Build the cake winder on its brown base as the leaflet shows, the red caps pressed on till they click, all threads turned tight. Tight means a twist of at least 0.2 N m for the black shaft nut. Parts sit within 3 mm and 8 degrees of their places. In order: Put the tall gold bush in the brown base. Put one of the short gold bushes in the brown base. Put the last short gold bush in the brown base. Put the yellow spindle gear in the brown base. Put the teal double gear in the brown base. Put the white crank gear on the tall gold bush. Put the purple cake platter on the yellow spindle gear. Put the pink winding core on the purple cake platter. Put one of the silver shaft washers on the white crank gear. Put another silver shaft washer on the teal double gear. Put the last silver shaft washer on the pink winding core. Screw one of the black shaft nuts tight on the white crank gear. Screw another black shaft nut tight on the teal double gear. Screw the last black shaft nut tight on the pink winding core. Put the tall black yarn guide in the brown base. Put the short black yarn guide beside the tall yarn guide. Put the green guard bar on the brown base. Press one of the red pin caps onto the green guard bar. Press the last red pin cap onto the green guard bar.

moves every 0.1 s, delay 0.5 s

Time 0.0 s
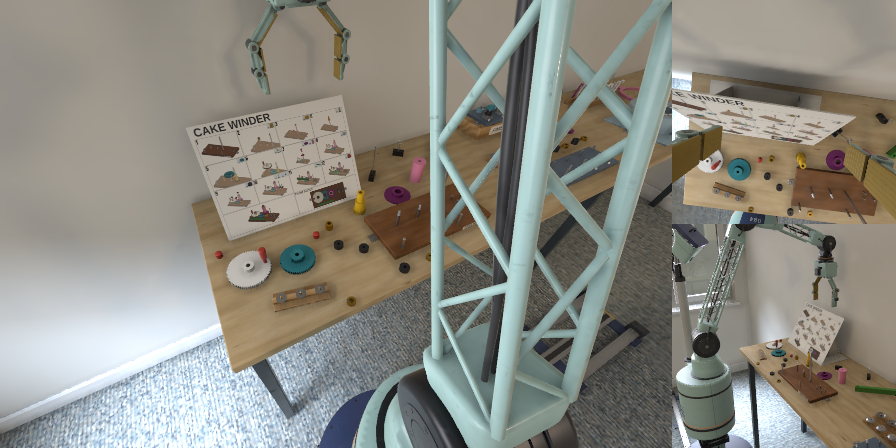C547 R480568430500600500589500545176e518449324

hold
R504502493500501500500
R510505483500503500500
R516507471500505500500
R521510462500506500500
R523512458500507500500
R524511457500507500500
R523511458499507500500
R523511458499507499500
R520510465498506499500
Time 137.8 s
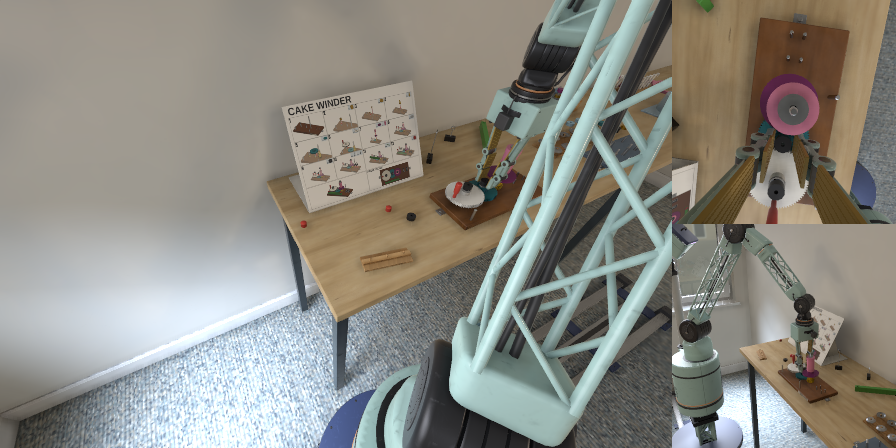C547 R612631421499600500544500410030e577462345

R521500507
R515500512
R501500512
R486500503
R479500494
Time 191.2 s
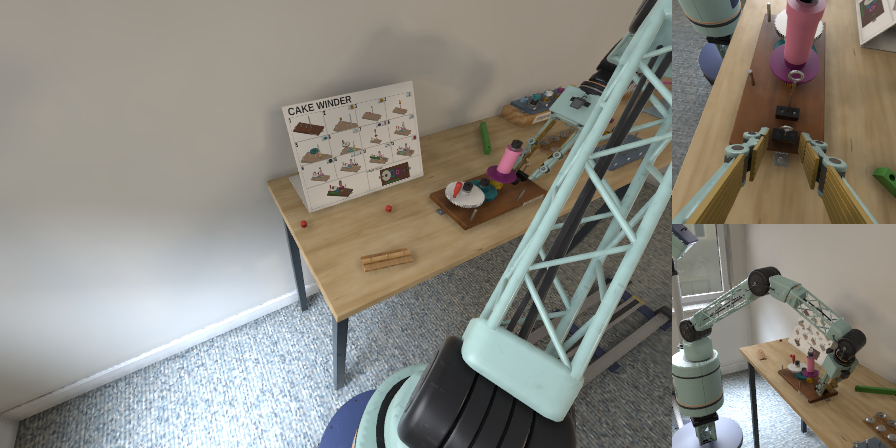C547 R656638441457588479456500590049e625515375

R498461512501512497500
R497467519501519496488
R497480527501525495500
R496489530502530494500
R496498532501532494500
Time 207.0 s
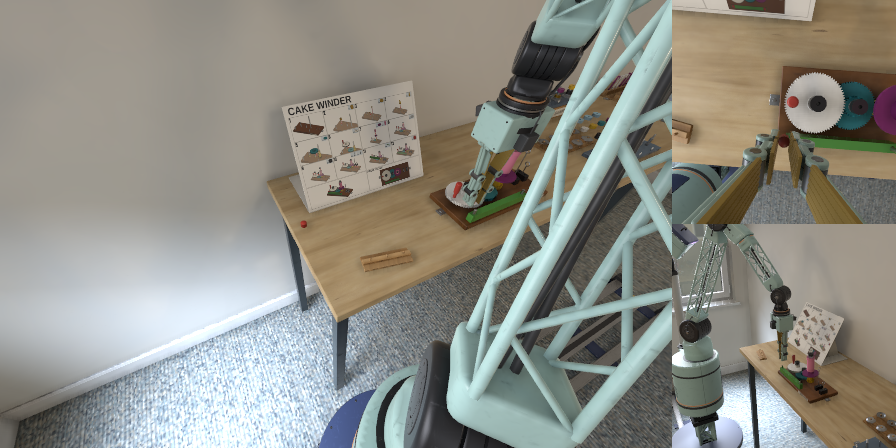C547 R592625392498600500592502540016e564449323

R500507500
R500508500
R500507500
R500507500
R500506500
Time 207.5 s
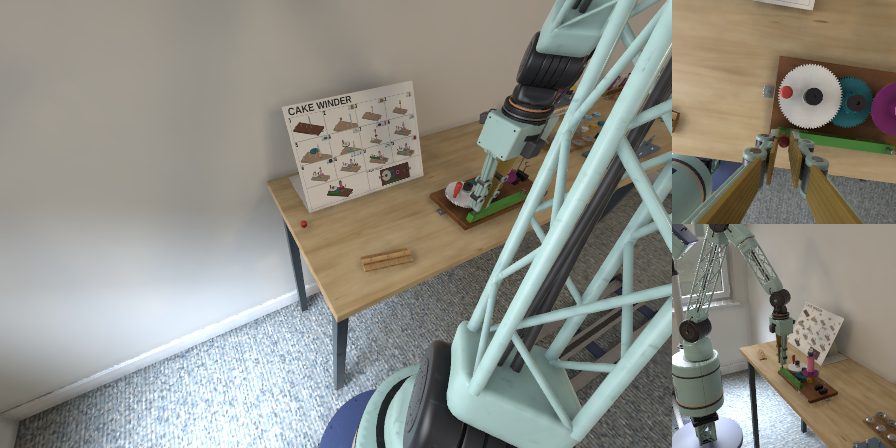C547 R595628391500600500590500544016e566450325

R500504500
hold
hold
hold
R500505500
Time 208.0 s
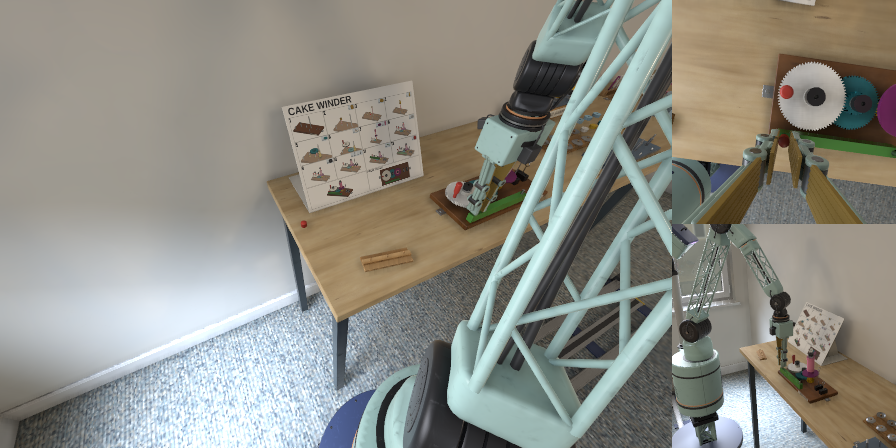C547 R595631391500600500590500544016e567452327

R500508500
R500511500
R500513500
R500513500
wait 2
R500504500
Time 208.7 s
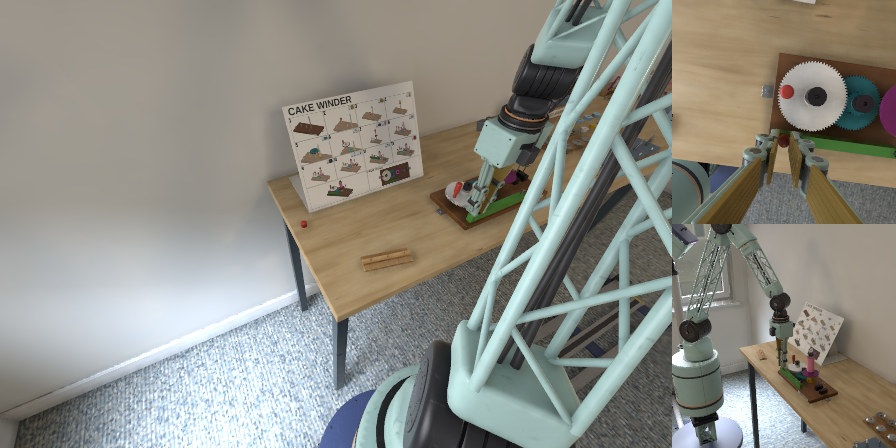C547 R595632392500600500590500544016e568452329

R500499500
R500498500
hold
hold
R500498500500500500511
hold
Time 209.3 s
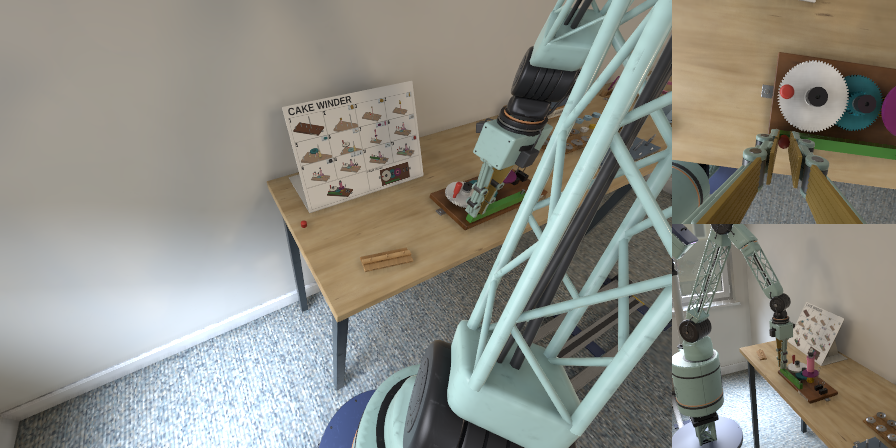C547 R595633391500600500590500544016e568452329

hold
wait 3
R500497500
R500492500
R495485499
R486480499
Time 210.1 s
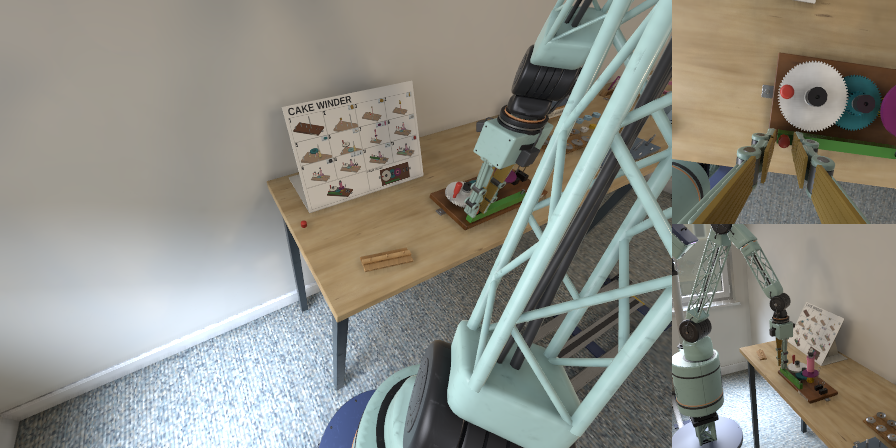C547 R595633391500600500590500544028e567452328

R472481500499501500510
R458485500499502500500
R449492500
R445495498500501501500
R444499499500502501500
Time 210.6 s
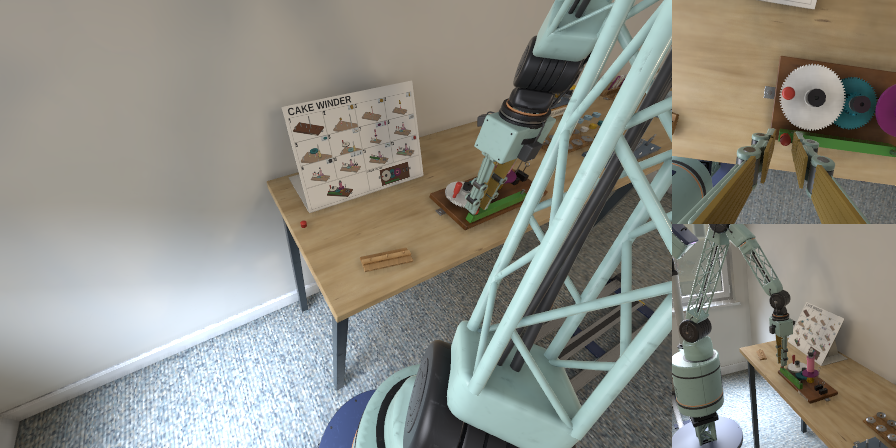C547 R594628391500600501590500544028e566451326

R443501499500502502500
R443503500
R444504499500501503500
R444505499500502503500
R444506499500502503500
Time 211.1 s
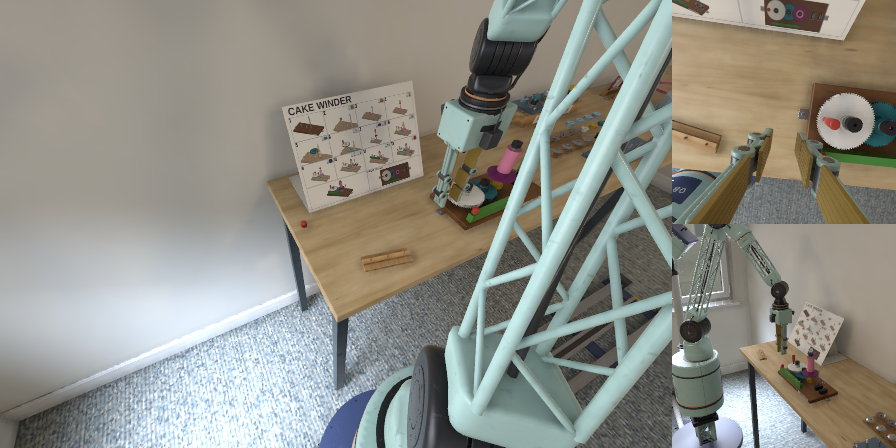C547 R569622391502600500591498541038e553446319

R444507499499502503500
R443507499499502504500
R444507499500502504500
R444507499
R444508499500501503500
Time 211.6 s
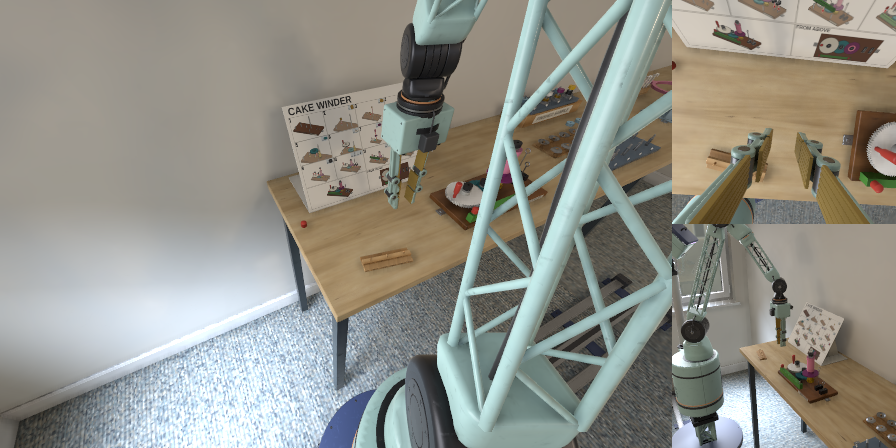C547 R536624391503600501592497538038e537446319

R444509500499502503500
R444509499
R444509499500502503500
R449509499
R458507500500501504500
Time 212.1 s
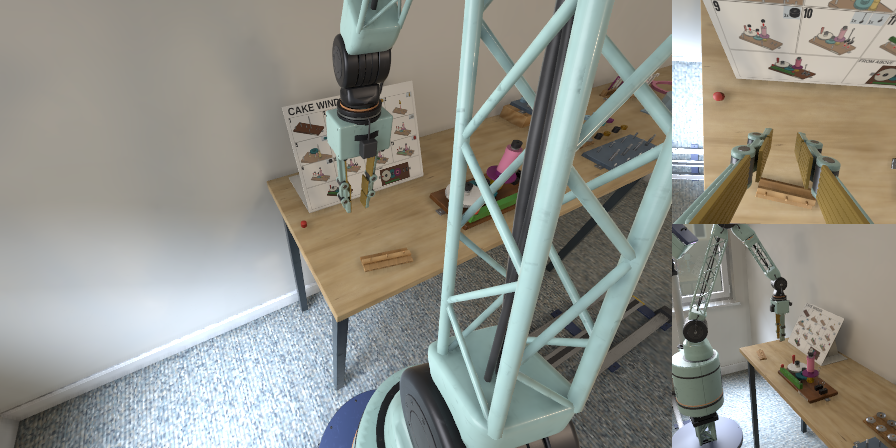C547 R506627391503600500594497535038e523448323

R473505500
R488503500
hold
hold
R500500500500500501500
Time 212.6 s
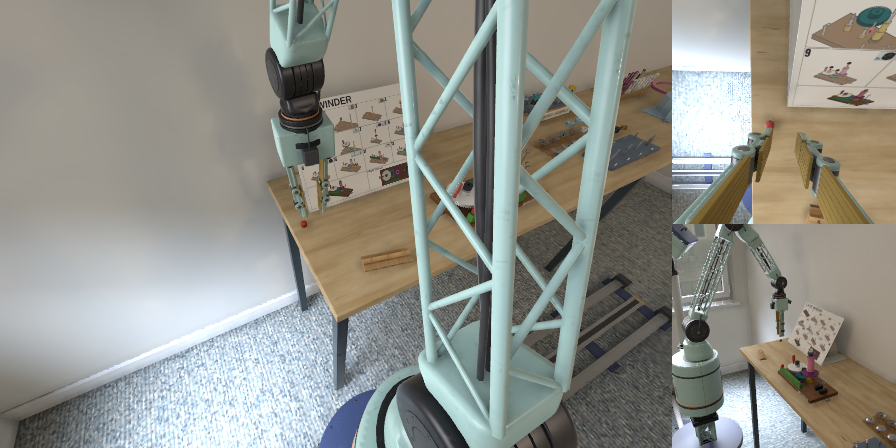C547 R479632391503600500595497532038e508452327

R500500500
hold
R500506500
R500516500
R500523500
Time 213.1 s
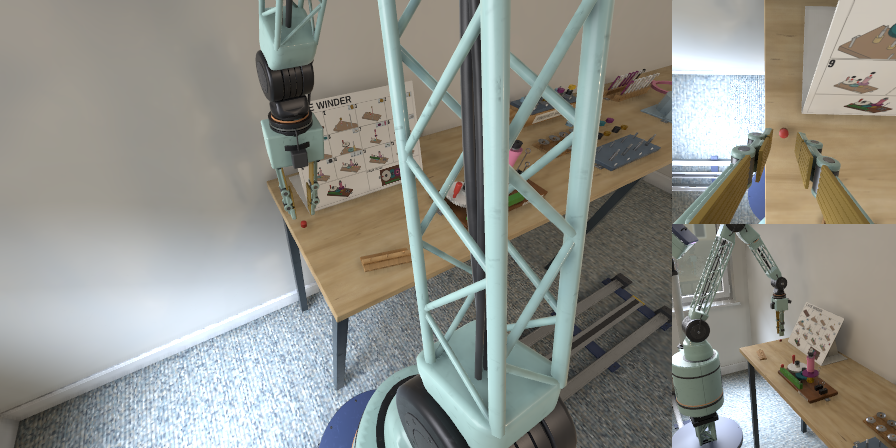C547 R476632391500600500595500532038e507453328

R500523500
R500518500
R500513500
R500507500
R500503500
hold
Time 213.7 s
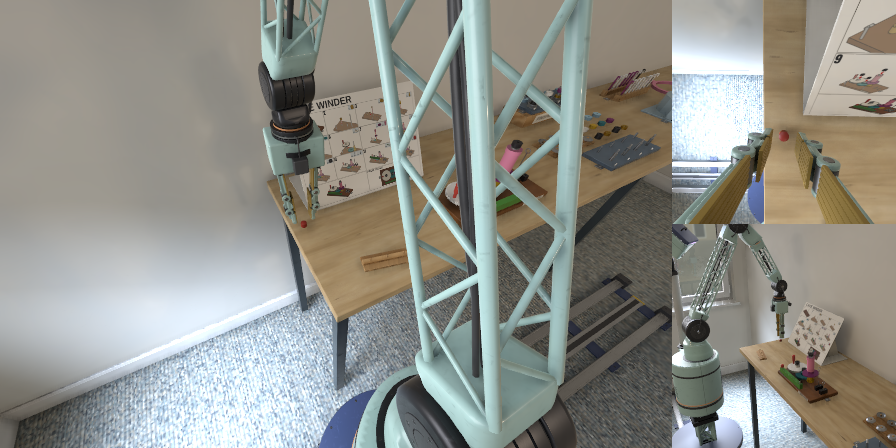C547 R476638391500600500595500532038e505455333

hold
R500500500500500500470
hold
hold
hold
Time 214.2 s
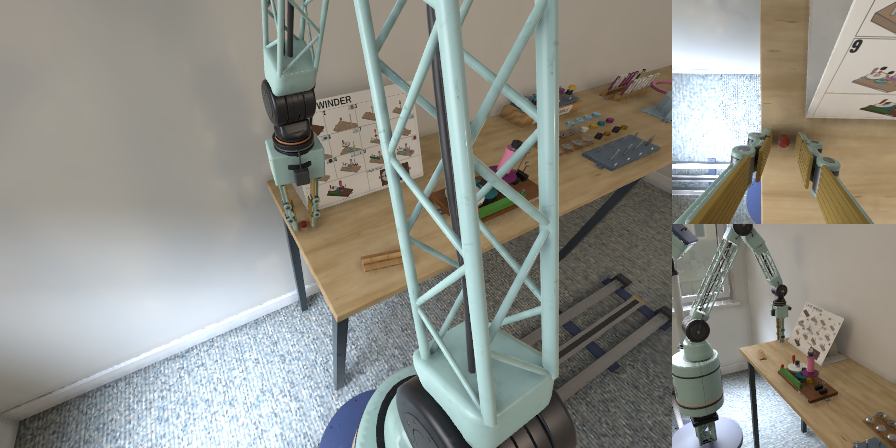C547 R476644391500600500595500532038e503458337

hold
hold
hold
hold
R500494500
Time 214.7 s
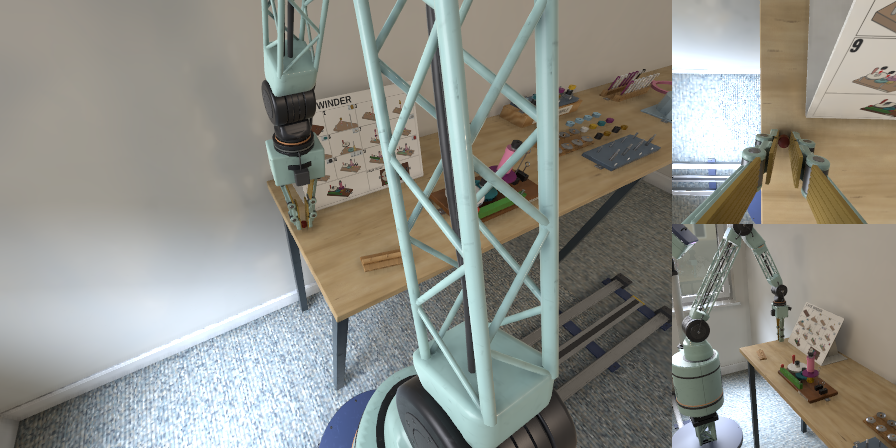C547 R476645391500600500595500532017e503458337

R503487500
R517481502
R533479505
R544479506500499500500
R548479507
R550480507500499498500
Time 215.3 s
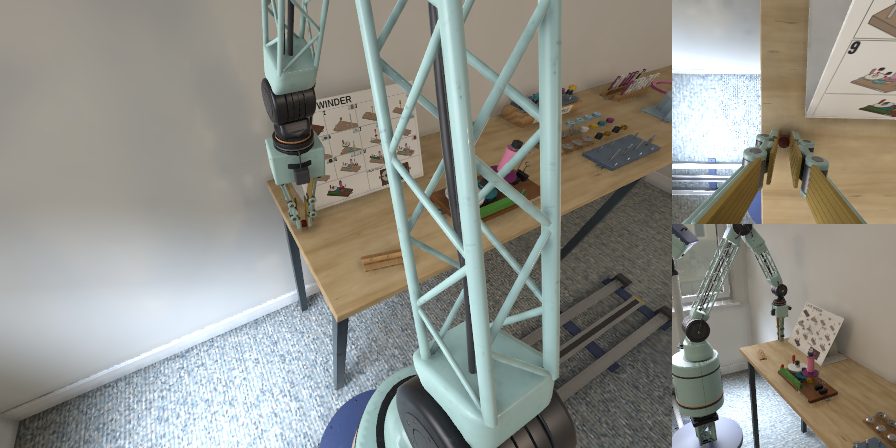C547 R476643390500600500595500532016e503458337

R551480506
R551482507500499497500
R552482507499498497500
R552483508
R552483507500499497500
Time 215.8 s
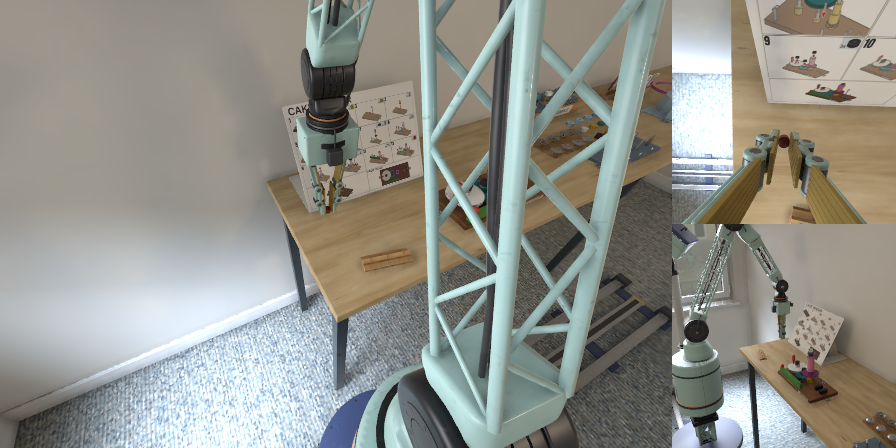C547 R496632393498600501594502533016e517451329

R552484507
R552484507500499497500
R553485508500498497500
R553486508
R553487507500499497500
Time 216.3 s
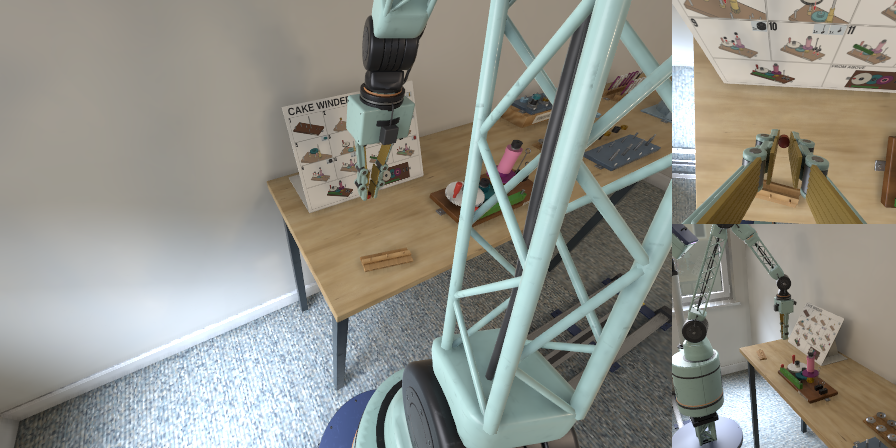C547 R526621397497600500594503535016e534446321

R553488507
R553488508500499497500
R553489508
R554491508500499497500
R554492508499498497500
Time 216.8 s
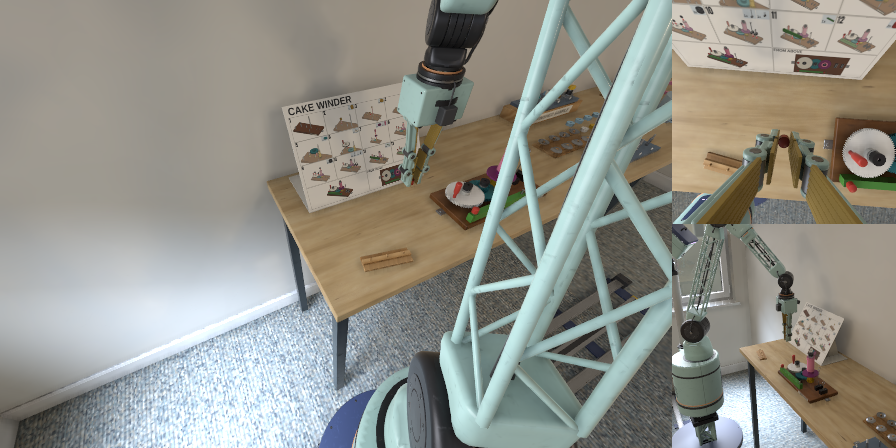C547 R551613401497600500593502537016e544445317

R554494508
R554495508500499497500
R555498508
R554500508500499498500
R555504508500498498500
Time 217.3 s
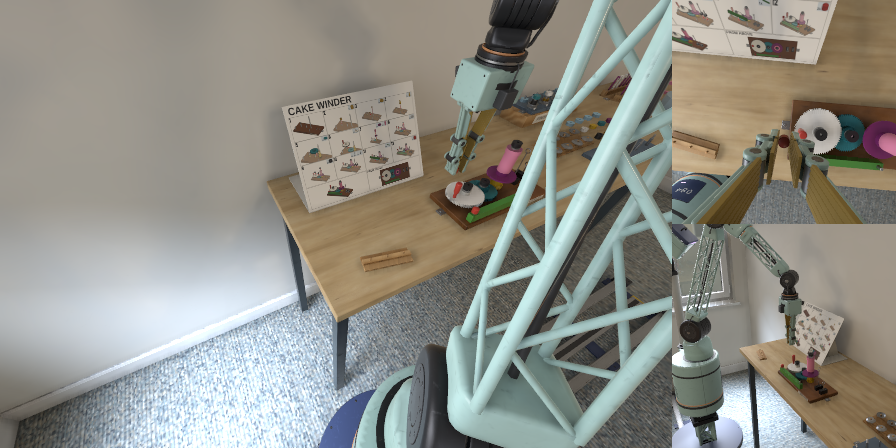C547 R580607404498600500592502539016e554446317

R554509507
R552516508
R549523508500499497500
R542533506
R532540505501499497500
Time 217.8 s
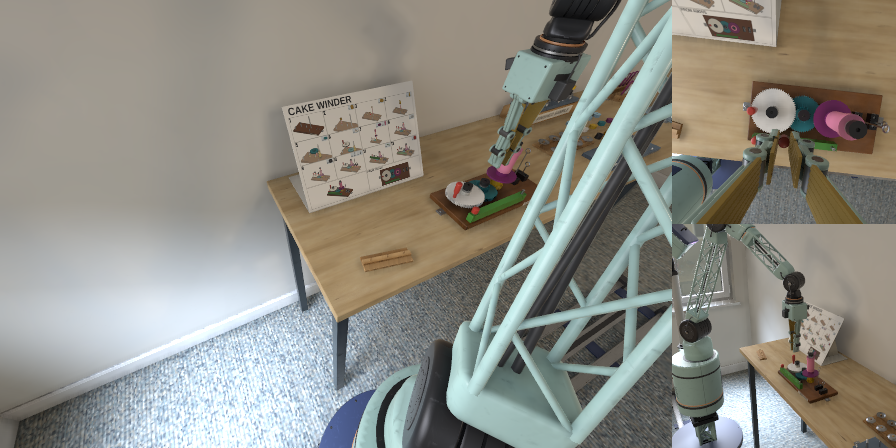C547 R612605409498600500591502542016e570451324

R519539503
R509532502
R504518501
hold
hold
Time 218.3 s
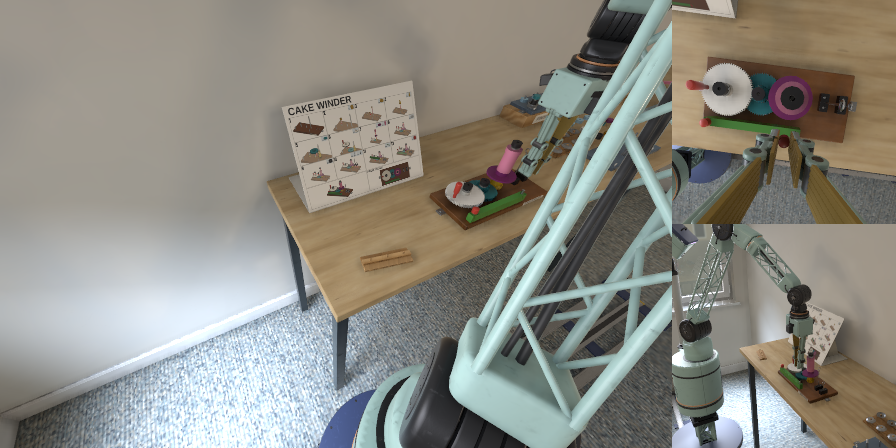C547 R634617412498600499590502543016e583458333

R499501500
hold
hold
hold
hold
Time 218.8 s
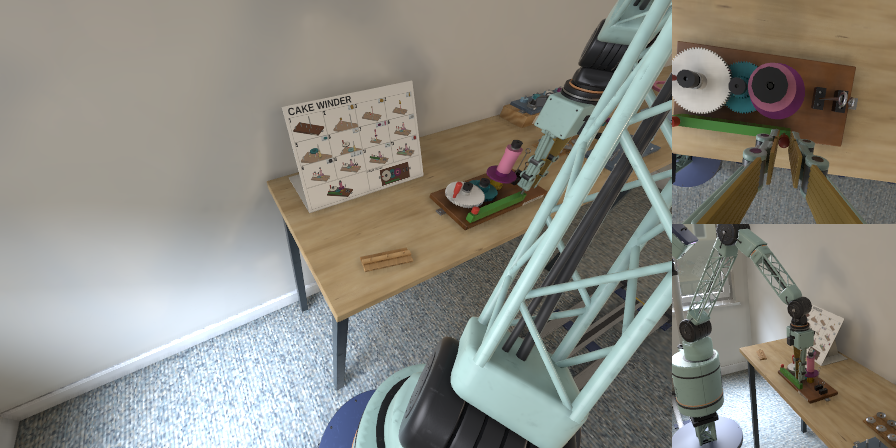C547 R638627412500600500590500544016e589464340

hold
R501504500
R501508501
R500509501
R499507500
R500507500
R500508500
R500504500
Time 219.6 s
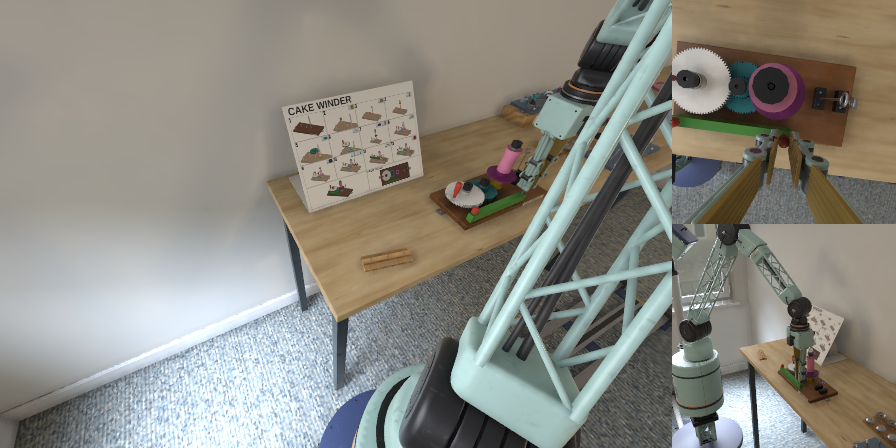C547 R638629412500600500590500544016e590464341

hold
hold
hold
R501505500
R501508500
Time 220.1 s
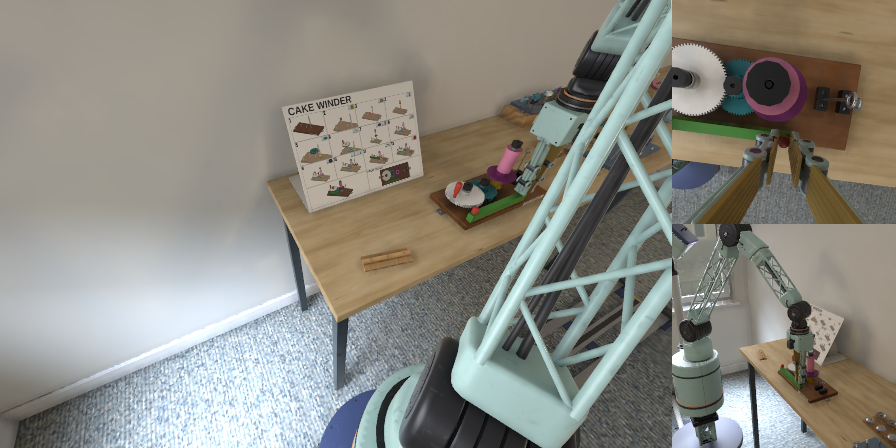C547 R638632412500600500590500544016e590465342

R500511500
R500514500
R500514500
hold
hold
hold
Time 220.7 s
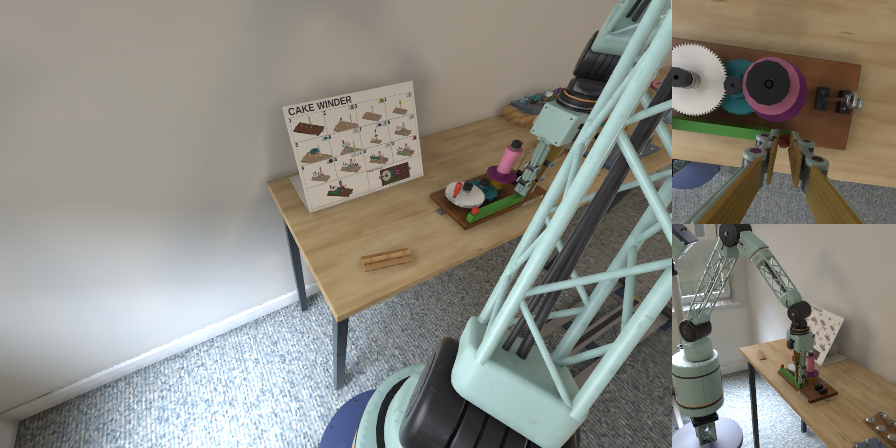C547 R638632413500600500590500544016e591465342

R501507500
R501505500
R501502500
R501499500
hold
hold
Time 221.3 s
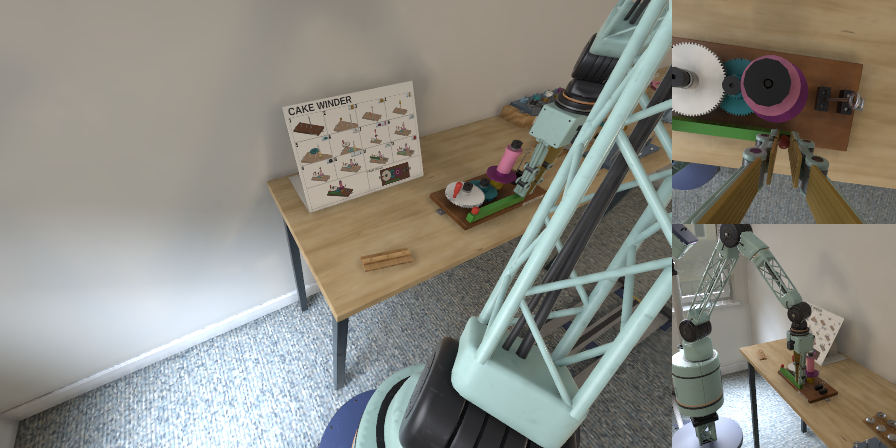C547 R638633413500600500590500544016e591466343

R501499500500500500511
hold
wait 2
R500496501
R499491500
R499481499
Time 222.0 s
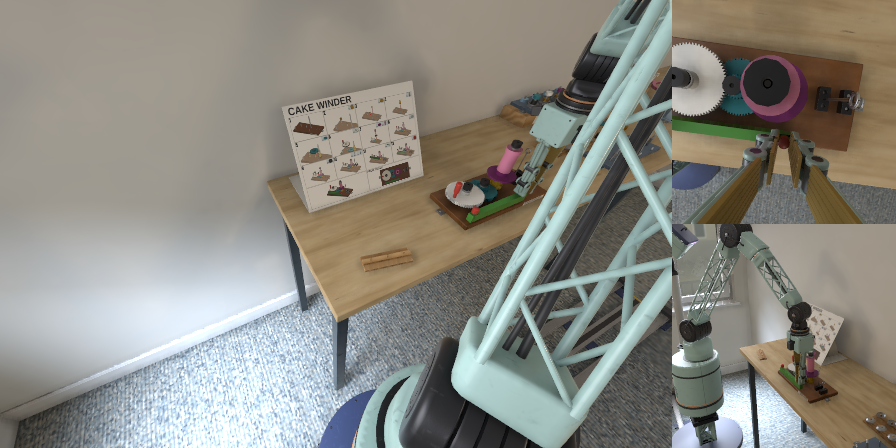C547 R638633412500600500590500544018e591466342

R498471497
R497462495
R496458494
R496456493
R496456493
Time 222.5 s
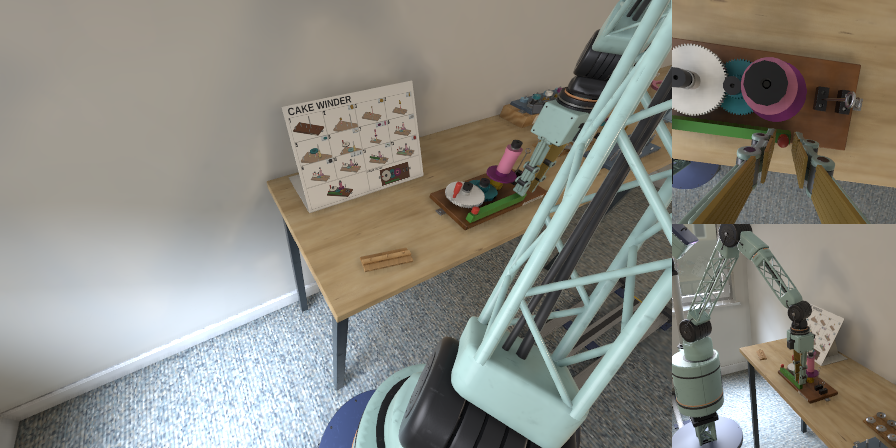C547 R638631412500600500590500544028e590465341

R496456493
R496456493
R496460494499500501532
R497469495
R498482497
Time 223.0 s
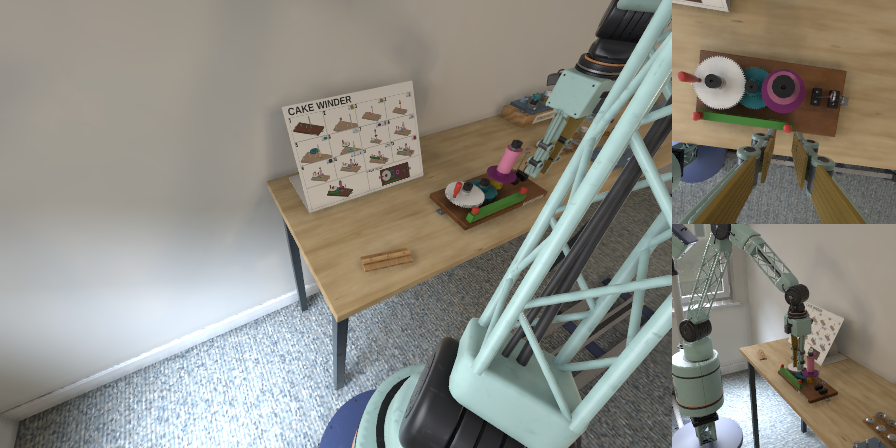C547 R636611410500600501590499544028e583457330

R499492499
R500499500
hold
hold
hold
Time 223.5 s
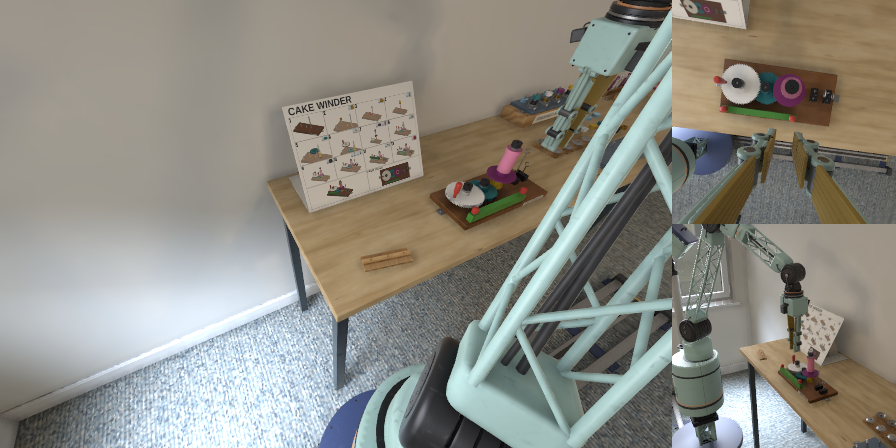C547 R634589406500600501590499544031e575450319

hold
hold
hold
hold
hold
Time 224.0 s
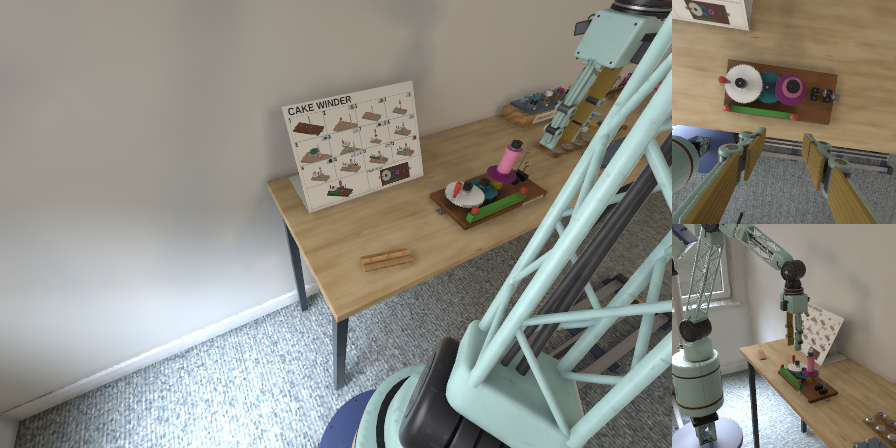C547 R634587406500600500590500544060e575450318

hold
hold
hold
hold
hold
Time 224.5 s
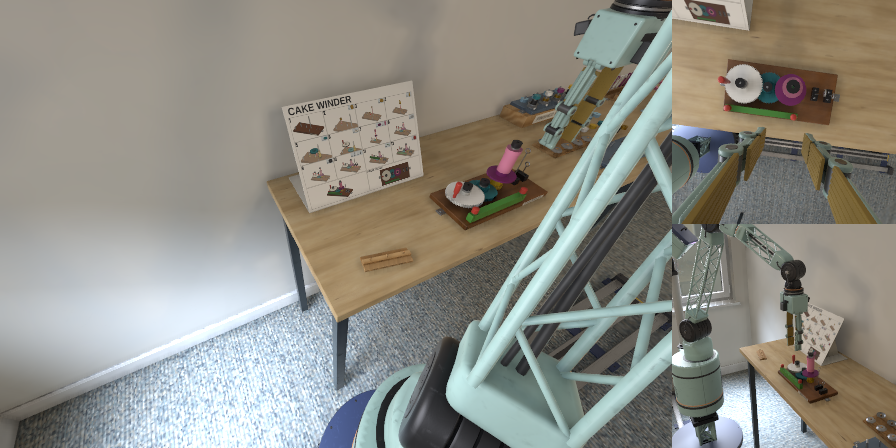C547 R634587406500600500590500544060e575450318

hold
hold
hold
hold
hold
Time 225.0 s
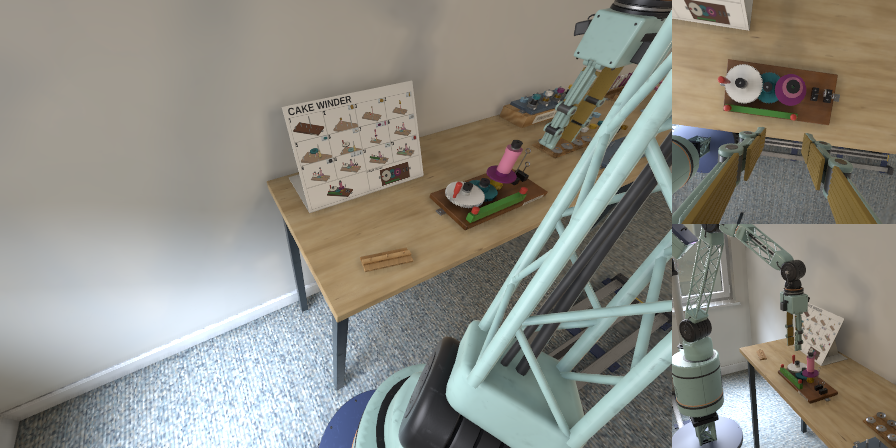C547 R634587406500600500590500544060e575450318

done
